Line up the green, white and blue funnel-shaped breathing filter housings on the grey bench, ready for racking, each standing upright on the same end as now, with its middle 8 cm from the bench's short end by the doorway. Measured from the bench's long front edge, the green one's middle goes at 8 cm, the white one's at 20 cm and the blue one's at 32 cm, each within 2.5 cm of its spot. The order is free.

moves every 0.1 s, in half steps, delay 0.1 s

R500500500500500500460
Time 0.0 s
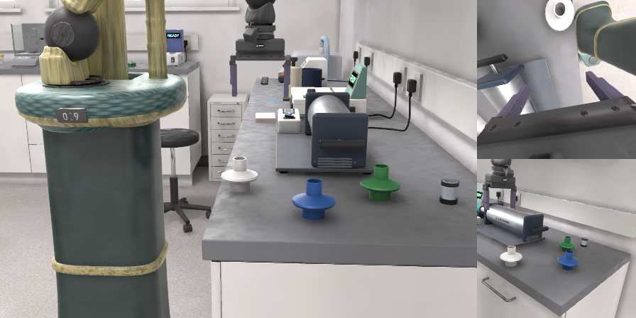C514 R513545577499600499400499507110e469426552

R502504488500490500460
R507508469500476500460
R516514445500468500481
R521522424500464500500
R523526414500464500500
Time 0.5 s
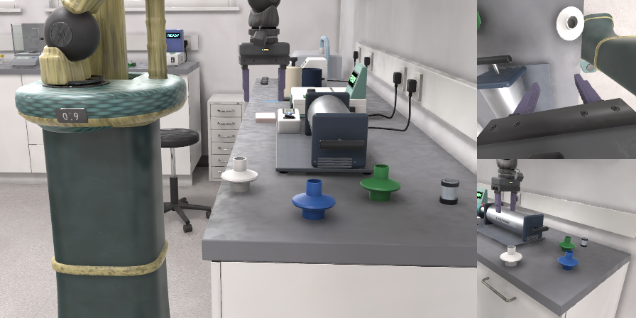C514 R515547569499600499401499489068e470428548

R525526409500464500500
R525526407500464498500
R525526407500464498500
R525526407500464500500
R527526407500464500500
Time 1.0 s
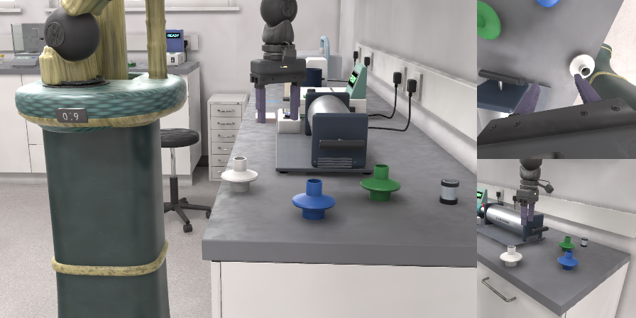C514 R522554544500600500410500456068e475434530

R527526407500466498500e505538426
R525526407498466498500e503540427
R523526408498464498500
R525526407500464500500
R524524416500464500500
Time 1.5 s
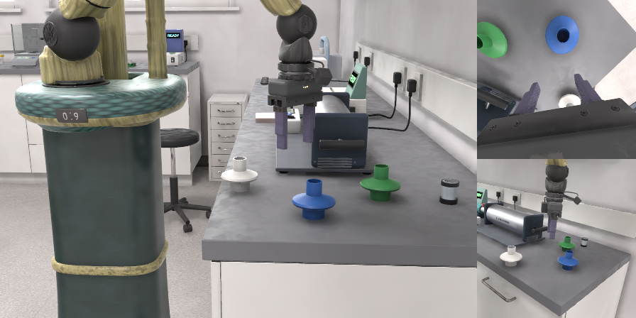C514 R529562519500600500430500428068e476444510

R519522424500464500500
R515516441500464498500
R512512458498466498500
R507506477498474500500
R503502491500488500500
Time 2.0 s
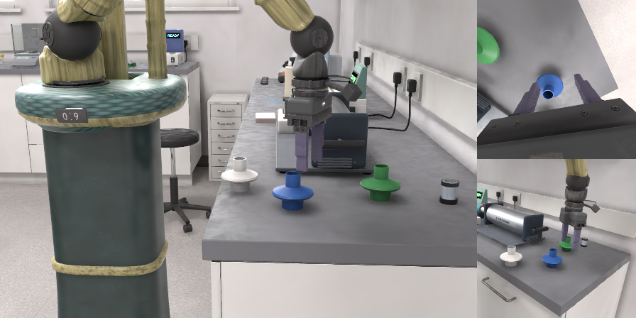C514 R533567502500600500457500410068e475455497

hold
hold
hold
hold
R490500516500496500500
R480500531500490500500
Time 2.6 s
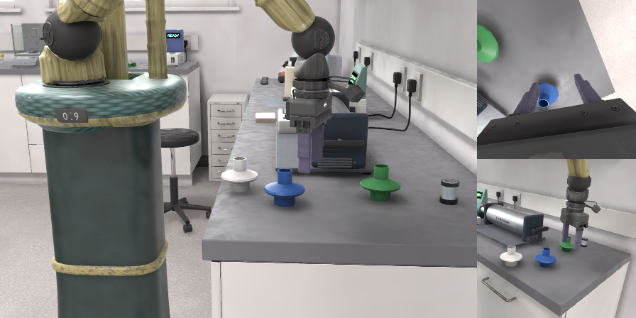C514 R533567502500600500460500408068e475456496

R469498547500488500500
R462498558500488500500
R462500558500488500500
R465500550500488500500
R473500538500490500500e498486512
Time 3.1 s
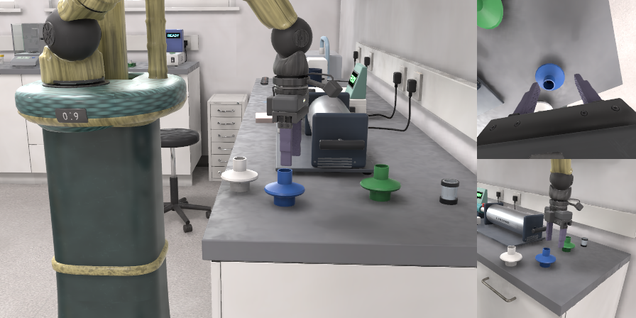C514 R524567515500600500470500405068e474450501

R482500527500490500500
R492500513
hold
hold
hold
R502516502
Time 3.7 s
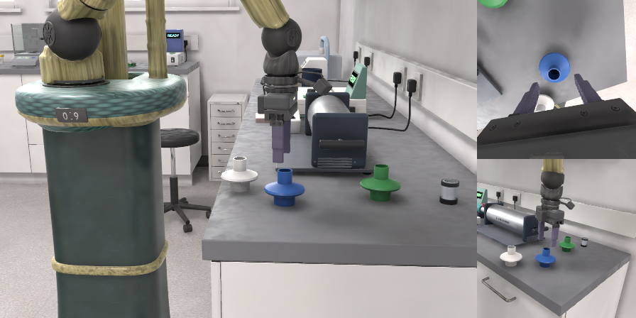C514 R521567520500600500476500403068e474447504

R507534503
R509546503
R506546501500498500500
R504536501
R502526502500500500460
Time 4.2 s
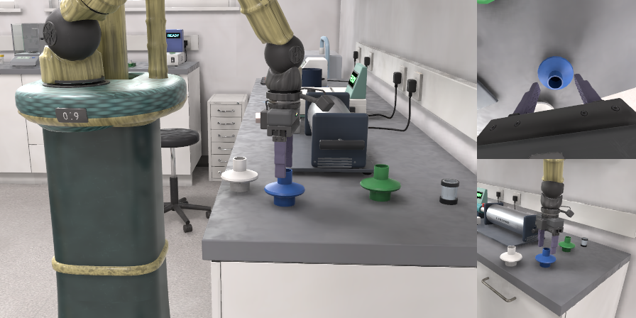C514 R523576520500600500476500403068e480453504

R500516502500500500460
R500506500500500500460
R500500498500500500480
hold
R500496500
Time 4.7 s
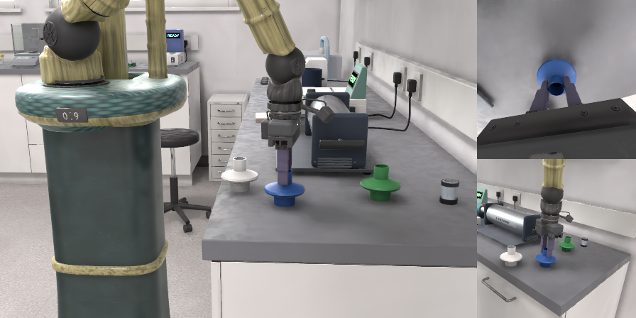C514 R523580520500600500476500403028e482456504

R500492502
R498478500
R498466500
R500458500
R500458500
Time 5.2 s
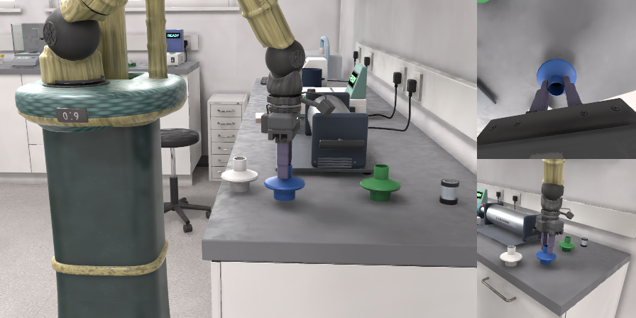C514 R523575520500600500476500403028e480453504

R500472500
hold
hold
hold
R511500492
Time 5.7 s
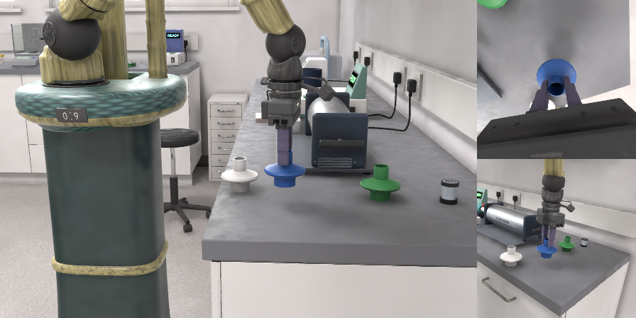C514 R523570520500600500476500403028e477450504

R525498480
R542498467
R554498456
R567498448e512546472
R576498440e518556473
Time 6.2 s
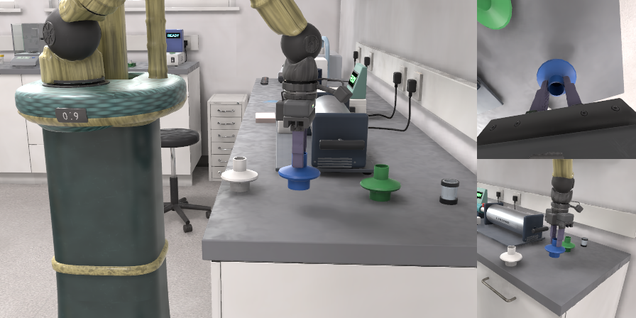C514 R531569514500600500476500403028e478455500

R580500438e523558480
R582500437e528562488
R578502440498500498500e532566495
R572506443
R562516452
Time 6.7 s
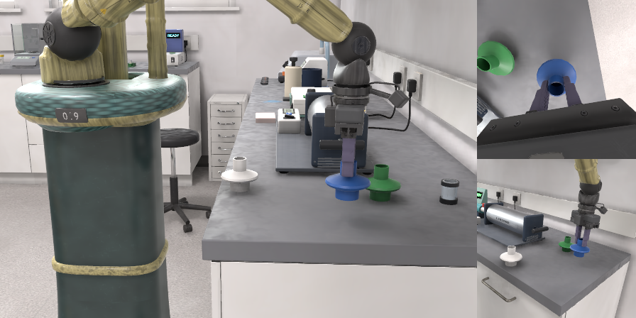C514 R552569497499600500476500403028e485472495

R551524462
R533534475
R516536487
R505530495
R502520500
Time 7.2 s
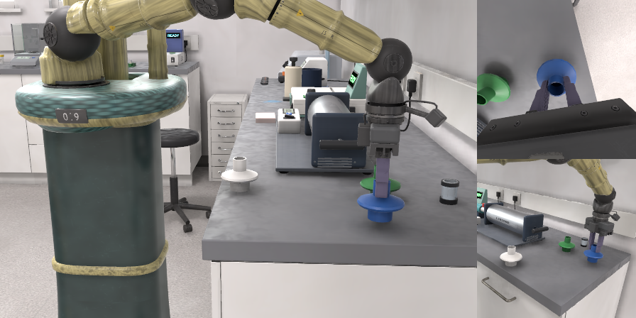C514 R564577489500600500476500403028e492488497

R500512500
R500506500500500500540
R500500500
R500498500
hold
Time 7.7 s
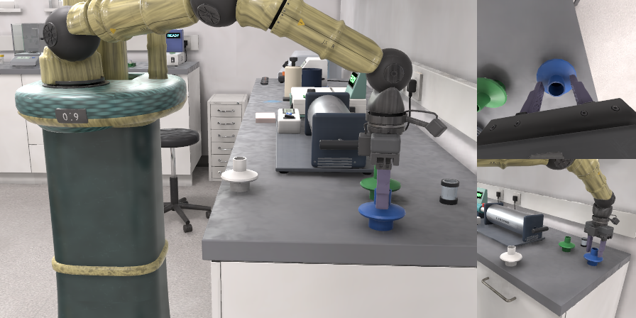C514 R564580488500600500476500403062e493490498

hold
hold
R500478500
R501454504
R503436520
R504434542
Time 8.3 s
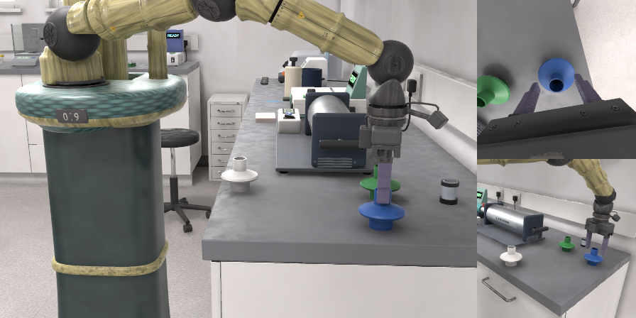C514 R565575489500600500476500403068e492487498

R513454571
R516480593
R517498601e520488539
R516504595e520496539
R515506587e520500541
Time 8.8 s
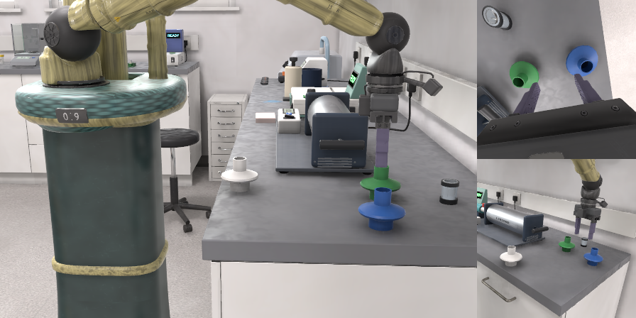C514 R568565508500600500476500403068e495478506

R514504577
R511502559
R506502540
R503502522
hold
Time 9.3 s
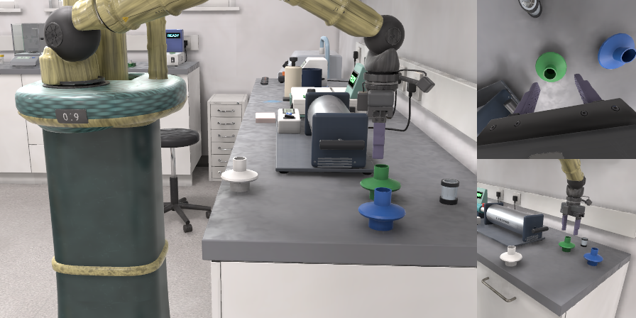C514 R571567526500600500476500403068e499478516

hold
hold
R507516505
R515534508
R516546510
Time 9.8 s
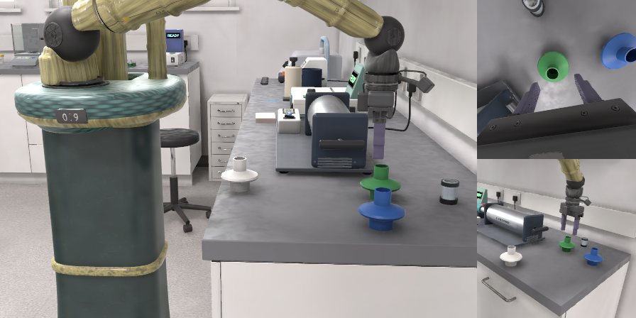C514 R571568527500600500476500403068e500479516

R510548502
R503540495
R502528498500500500460
R502514502500500500460
R502508502500500500460
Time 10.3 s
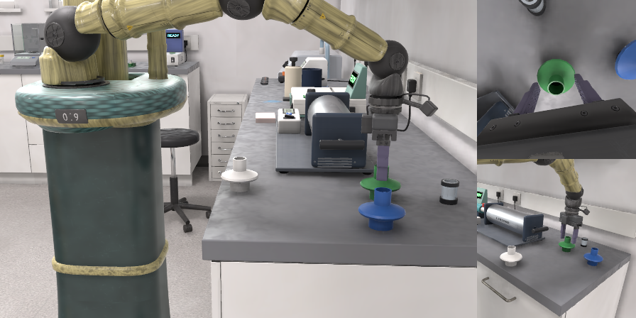C514 R574579528500600500476500403060e503488519

R500502500
hold
R500498498
R500494498
R500480500
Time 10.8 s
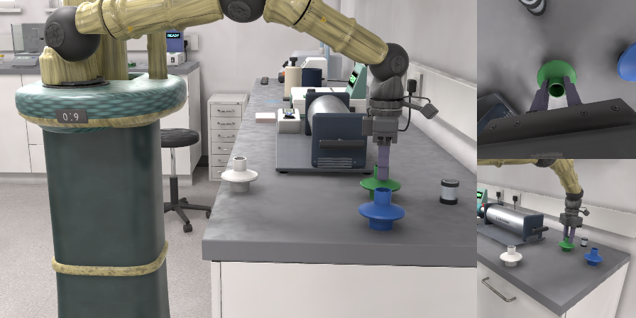C514 R574580528500600500476500403028e503489519

R498466502
R498456500
R500456500
R500472500
hold
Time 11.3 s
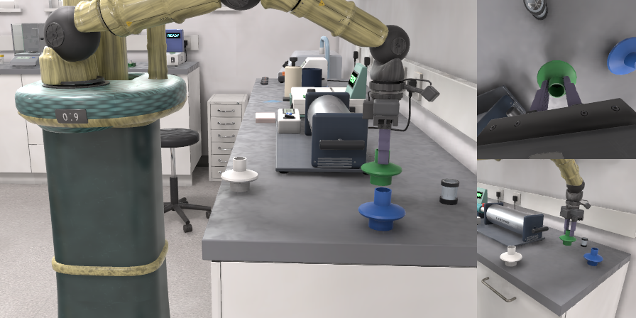C514 R574570528500600500476500403028e502483519

hold
hold
R487498494
R470498486e481476470
R450498475
R436498467
